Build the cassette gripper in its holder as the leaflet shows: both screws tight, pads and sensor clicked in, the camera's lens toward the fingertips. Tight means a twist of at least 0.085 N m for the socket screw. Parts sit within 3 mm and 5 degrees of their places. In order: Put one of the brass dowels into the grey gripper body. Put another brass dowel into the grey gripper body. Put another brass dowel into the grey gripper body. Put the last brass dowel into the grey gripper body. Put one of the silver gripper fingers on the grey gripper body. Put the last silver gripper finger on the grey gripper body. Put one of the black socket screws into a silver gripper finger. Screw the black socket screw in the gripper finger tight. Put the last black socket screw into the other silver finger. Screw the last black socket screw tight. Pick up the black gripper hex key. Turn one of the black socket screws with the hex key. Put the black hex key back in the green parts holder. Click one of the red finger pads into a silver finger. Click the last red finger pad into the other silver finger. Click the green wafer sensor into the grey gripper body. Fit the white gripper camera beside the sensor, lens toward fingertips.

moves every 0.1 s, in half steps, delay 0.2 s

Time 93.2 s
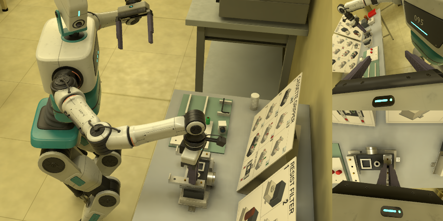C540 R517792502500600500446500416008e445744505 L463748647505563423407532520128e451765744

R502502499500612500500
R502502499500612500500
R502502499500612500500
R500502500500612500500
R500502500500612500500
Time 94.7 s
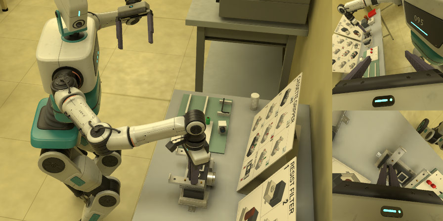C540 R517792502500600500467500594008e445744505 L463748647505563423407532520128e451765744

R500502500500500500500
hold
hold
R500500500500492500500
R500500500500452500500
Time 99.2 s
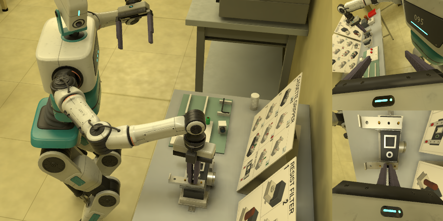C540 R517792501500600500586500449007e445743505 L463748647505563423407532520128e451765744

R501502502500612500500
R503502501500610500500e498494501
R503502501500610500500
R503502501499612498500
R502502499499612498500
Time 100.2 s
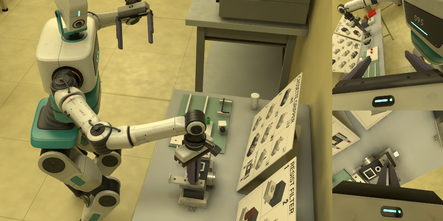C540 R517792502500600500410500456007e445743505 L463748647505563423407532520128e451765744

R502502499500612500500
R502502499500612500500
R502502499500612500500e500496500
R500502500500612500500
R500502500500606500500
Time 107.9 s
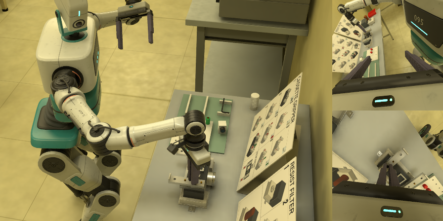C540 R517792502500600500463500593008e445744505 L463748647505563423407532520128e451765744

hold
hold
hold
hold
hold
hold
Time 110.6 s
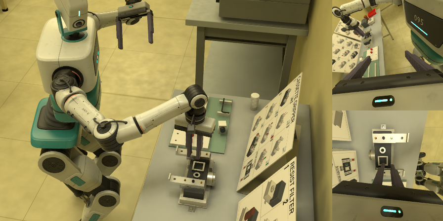C540 R519787531500600499402500520022e451743509 L463748647505563423407532520128e451765744

R505506579500426500500
R505506579500426500500
R505508579501424502500
R505508579501424502500
R504510581502424499500
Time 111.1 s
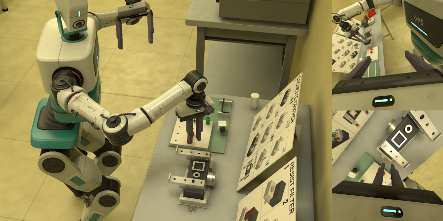C540 R520789552500600499414500449022e458743516 L463748647505563423407532520128e451765744

R505512583502424499500
R504514586500426500500
R506520589500426500500
R507524591502426499500
R505528588502436499500
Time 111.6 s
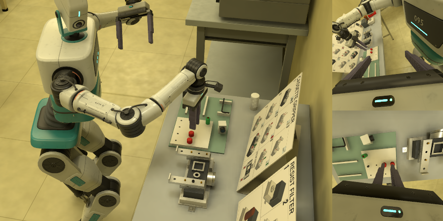C540 R522793576500600499470499405022e468744527 L463748647505563423407532520128e451765744

R503530580500448500500
R503530557500470500500
R502526535502490499500
R502520517502498499500
R500514509
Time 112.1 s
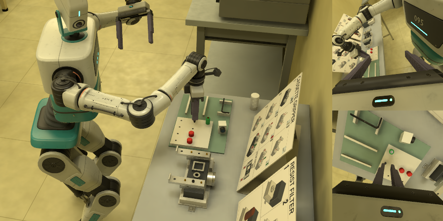C540 R523801595500600500510500400022e474747539 L463748647505563423407532520128e451765744

R500508504
R500504500
hold
R500502500
hold
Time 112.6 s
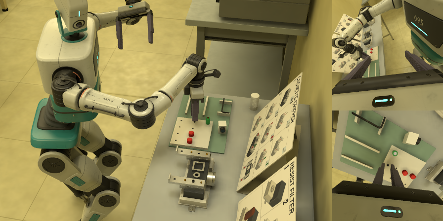C540 R523803596500600500510500400022e475748539 L463748647505563423407532520128e451765744

R500500500
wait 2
R502510499
R502520499
R502522499
R500516500
R500510500
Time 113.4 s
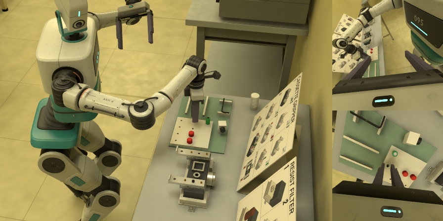C540 R523806596500600500510500400022e475750539 L463748647505563423407532520128e451765744

R500504500500500500478
hold
hold
hold
R500498500
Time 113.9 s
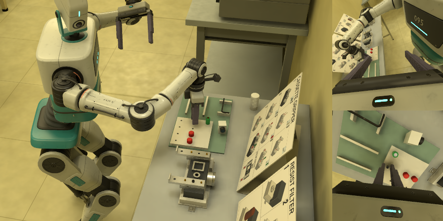C540 R523808595500600500510500400009e475750539 L463748647505563423407532520128e451765744

R500486500
R499472498500496500500
R499460489500482500500
R500452478500464500500
R502454465500446500500
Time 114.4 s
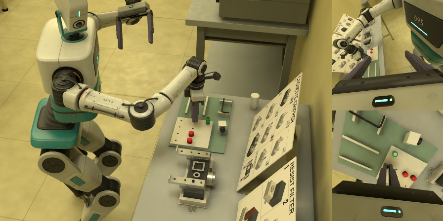C540 R523804595500600500513500401008e474748539 L463748647505563423407532520128e451765744

R502462456500430500500
R501472450500424500500
R501476450498424501500
R502480452498424501500
R502482452500422500500e484486474
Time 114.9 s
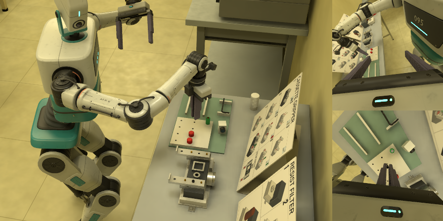C540 R523793584500600500567500425008e471744532 L463748647505563423407532520128e451765744

R501484450500422500500e481476472
R500486448500422500500e478480471
R500488448500422500500e484490477
R501488450498424501500e485496481
R502490447498424501500e486494482
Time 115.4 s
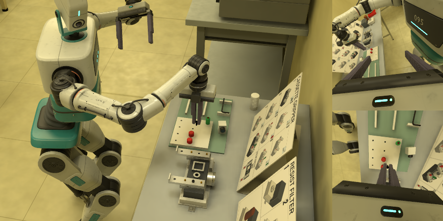C540 R524788570500600500600500491008e465740524 L463748647505563423407532520128e451765744

R502492447500422500500
R502492447500422500500
R501492445498422501500
R502494443498422501500
R502496443500424500500
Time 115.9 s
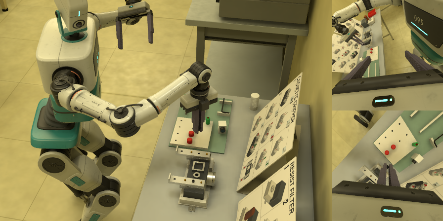C540 R524786555500600500579500561008e461739519 L463748647505563423407532520128e451765744

R502498443500428500500
R502502443499434498500
R502504452499450498500
R500506464500468500500
R500508478498486501500
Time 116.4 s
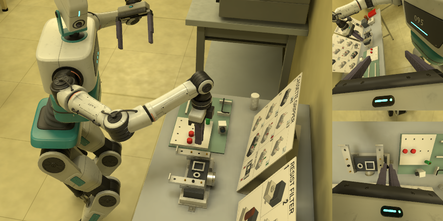C540 R524785539500600500524500597008e456740514 L463748647505563423407532520128e451765744

R502508486
R501506493
R499504498500500500500
R500502500
hold
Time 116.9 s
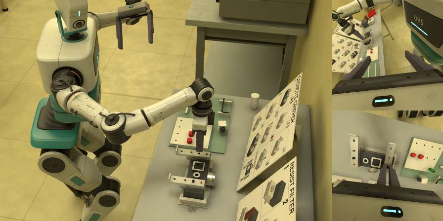C540 R524787535500600500515500599008e455740513 L463748647505563423407532520128e451765744

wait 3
R500502500
R498506501
R498508501
R500510500
R500510500502500499500
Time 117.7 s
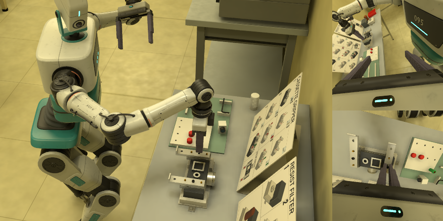C540 R524788535500600500514500599008e455741513 L463748647505563423407532520128e451765744

R500510500
R500512500
R500512500
R500510500
hold
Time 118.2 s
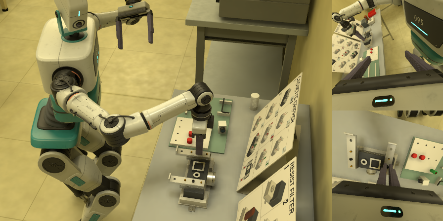C540 R524791535500600500514500599008e455742512 L463748647505563423407532520128e451765744

hold
R500502500500506500500
R502502499500548500500
R502502499500594500500
R502502499500612500500
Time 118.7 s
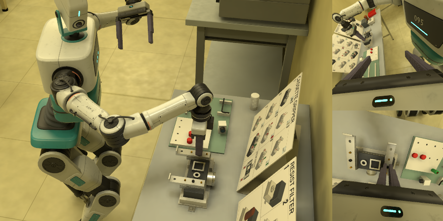C540 R524792535500600500530500595008e455742512 L463748647505563423407532520128e451765744

R502502499500614500500
R502502499500616500500e500494500
R500502500500616500500
R500502500500616500500
R500502500500616500500
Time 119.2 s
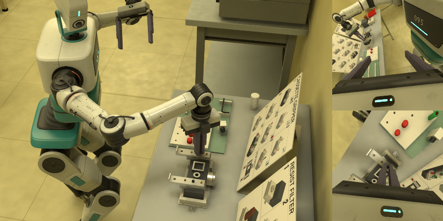C540 R524792535500600500599500517008e455742512 L463748647505563423407532520128e451765744

R500502500500616500500
R500502500500614500500
R500502500500614500500
R500502500500616500500
R500502500500616500500
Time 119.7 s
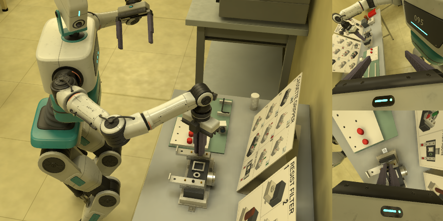C540 R524792535500600500559500419008e455743512 L463748647505563423407532520128e451765744

R498502501502616499500e499494498
R498500501502616499500
R498500501501614502500
R498500501501614502500
R498500501500616500500
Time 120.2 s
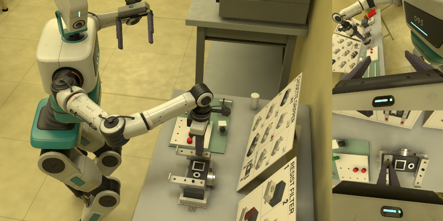C540 R524792535500600500454500411008e455742512 L463748647505563423407532520128e451765744

R498500501500616500500
R498500501500614500500
R499500503500614500500
R499500503500616500500
R501500502500616500500
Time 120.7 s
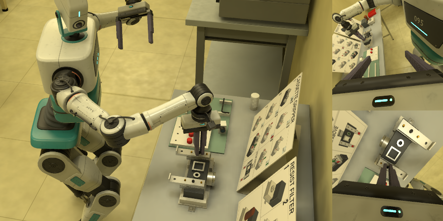C540 R524792535500600500400500502008e455743512 L463748647505563423407532520128e451765744

R501500502502608499500e496494497
R501500502502578499500
R501500502500542500500
R501500502500518500500
hold
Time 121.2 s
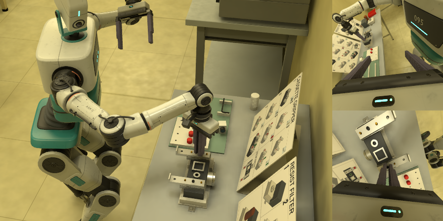C540 R524792535500600500434500575008e455742512 L463748647505563423407532520128e451765744

hold
R501500502500500500515
R501500502500500500505
hold
hold
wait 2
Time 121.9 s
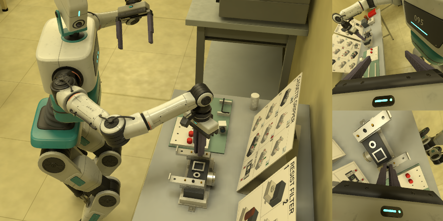C540 R524792535500600500436500577013e455742512 L463748647505563423407532520128e451765744

R499500498500492500500
R499500498500452500500
R500500500500410500500
R500500500500392500500
R500498500500388500500
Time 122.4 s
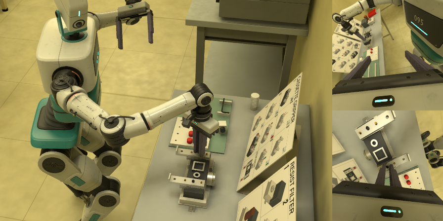C540 R524792535500600500418500558013e455742512 L463748647505563423407532520128e451765744

R500498500500388500500
R500500500500388500500
R500502500500388500500
R500500500500388500500
R500500500500388500500
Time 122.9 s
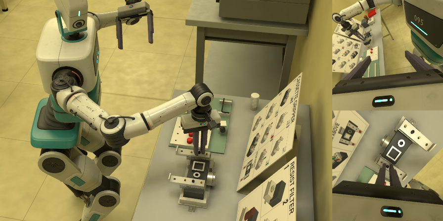C540 R524792535500600500410500456013e455743512 L463748647505563423407532520128e451765744

R500500500500388500500
R500500500500388500500e500492500
R500500500500388500500
R500498500500388500500
R502498499502388499500
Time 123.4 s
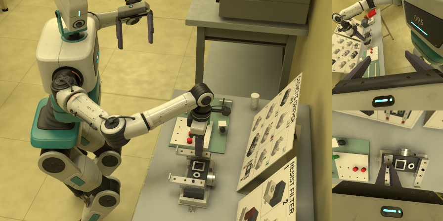C540 R524792535500600500497500400013e455742512 L463748647505563423407532520128e451765744

R502500499502390499500
R499500498500390500500
R500500500500388500500
R500500500500388500500
R500500500500388500500
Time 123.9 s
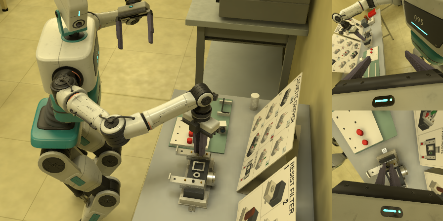C540 R524792535500600500586500449013e455742512 L463748647505563423407532520128e451765744

R500500500500388500500
R500500500500388500500
R500500500500388500500e497494499
R500500500500388500500
R500498500500394500500
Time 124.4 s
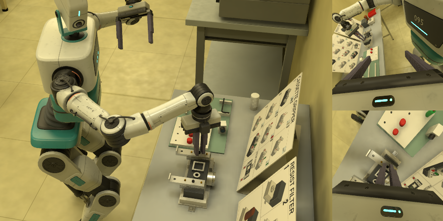C540 R524792535500600500585500552013e455742512 L463748647505563423407532520128e451765744

R500500500500424500500
R500500500500460500487
R500500500500484500500
hold
hold
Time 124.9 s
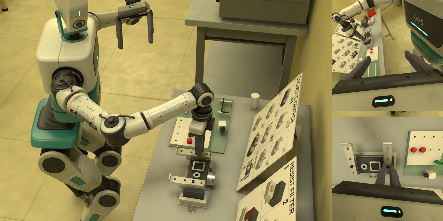C540 R524791535500600500531500595013e455742512 L463748647505563423407532520128e451765744

hold
hold
R500500500500508500500
R500500500500546500500
R500500500500590500500
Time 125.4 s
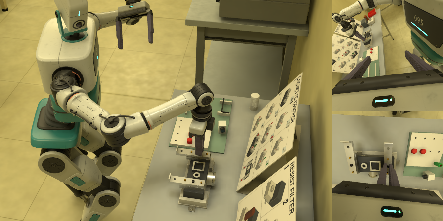C540 R524792535500600500532500595008e455742513 L463748647505563423407532520128e451765744

R500500500500608500500
R500500500500610500500
R500500500500612500500
R500500500500612500500e500494500
R500500500500612500500
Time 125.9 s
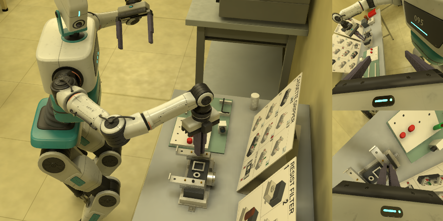C540 R524792535500600500593500536008e455743512 L463748647505563423407532520128e451765744

R500500500500612500500
R500500500500612500500
R500500500500612500500
R500500500500612500500
R500500500500612500500
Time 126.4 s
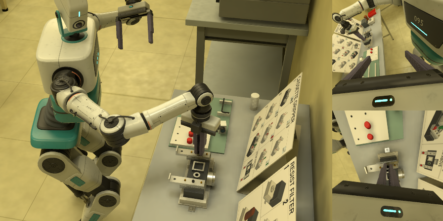C540 R524792535500600500576500434008e455742512 L463748647505563423407532520128e451765744

R500500500500612500500
R500500500500612500500
R500500500500612500500e500494500
R500500500500610500500
R500500500500610500500
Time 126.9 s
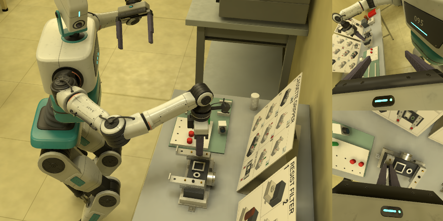C540 R524792535500600500478500402008e455742512 L463748647505563423407532520128e451765744

R500500500500612500500
R500500500500612500500
R500500500500612500500
R500500500500612500500
R500500500500612500500
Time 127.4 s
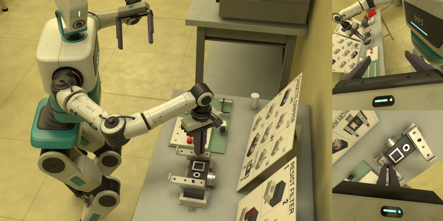C540 R524792535500600500404500473008e455743513 L463748647505563423407532520128e451765744

R500500500500612500500
R500500500500606500500e500494500
R500500500500576500500
R500500500500542500500
R500500500500518500500
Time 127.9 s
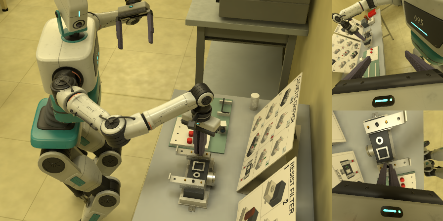C540 R524792535500600500426500568008e455742513 L463748647505563423407532520128e451765744

hold
hold
R500500500500500500514
R500500500500500500506
hold
hold
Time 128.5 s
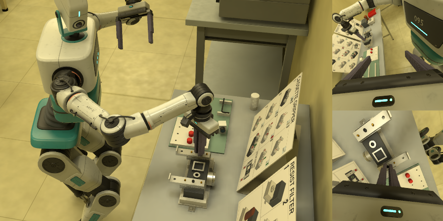C540 R524792535500600500436500577008e455742513 L463748647505563423407532520128e451765744

R500500500500492500500
R500500500500452500500
R500500500500410500500
R500500500499392498500
R500500500499388498500
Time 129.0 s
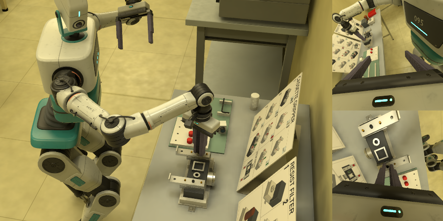C540 R524792535500600500413500549014e455742513 L463748647505563423407532520128e451765744

R500500500500388500500
R500500500500388500500
R500500500500388500500
R500500500500388500500
R500500500500388500500e500494500
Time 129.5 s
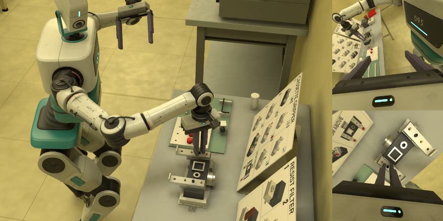C540 R524792535500600500416500446014e455743512 L463748647505563423407532520128e451765744

R500500500500388500500
R500498500500388500500
R500500500500388500500
R500500500500390500500
R500500500500390500500
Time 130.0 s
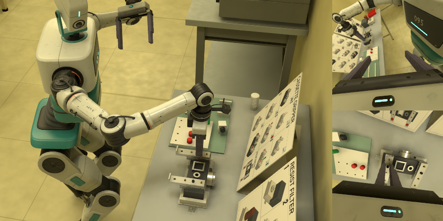C540 R524792535500600500507500400014e455742513 L463748647505563423407532520128e451765744

R500500500500388500500
R500500500500388500500
R500500500500388500500
R500500500500388500500e500494500
R500500500500388500500
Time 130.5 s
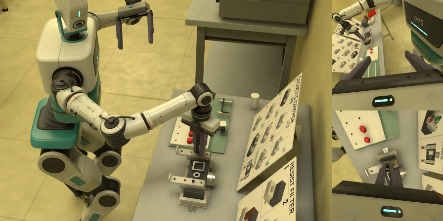C540 R524792535500600500591500459014e455743512 L463748647505563423407532520128e451765744

R500500500500388500500
R500500500500388500500
R500500500500390500500
R500500500500390500500
R500500500500394500500
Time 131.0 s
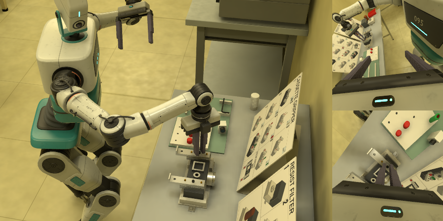C540 R524792535500600500580500560014e455742512 L463748647505563423407532520128e451765744

R500500500500424500500
R500500500498458501486
R500500500498482501500
hold
hold
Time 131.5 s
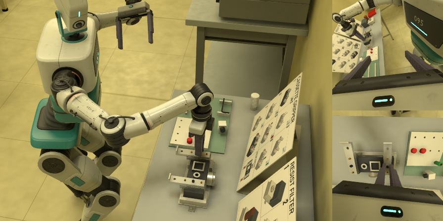C540 R524792535500600500531500595014e455743513 L463748647505563423407532520128e451765744

hold
R500500500
R500500500502508499500
R500500500502548499500e499494498
R500500500500590500500
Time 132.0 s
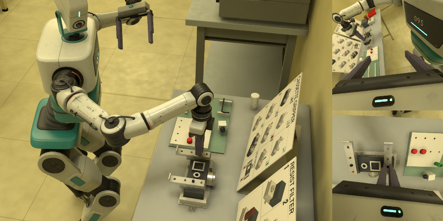C540 R524792535500600500533500594008e455743512 L463748647505563423407532520128e451765744

R500500500500608500500
R500500500500612500500
R500500500500612500500
R500500500500610500500
R500500500500612500500
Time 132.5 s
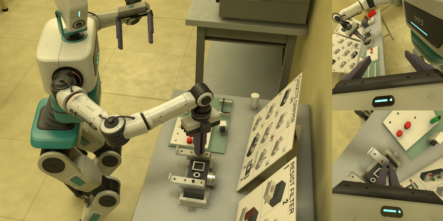C540 R524792535500600500597500525008e455742512 L463748647505563423407532520128e451765744

R500500500500612500500
R500500500500612500500e500494500
R500500500500612500500
R500500500500612500500
R500500500500612500500
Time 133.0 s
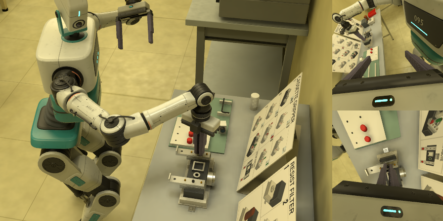C540 R524792535500600500568500426008e455742512 L463748647505563423407532520128e451765744

R500500500502612499500
R500500500502610499500
R500500500500610500500
R500500500500612500500
R500500500500612500500e500494500
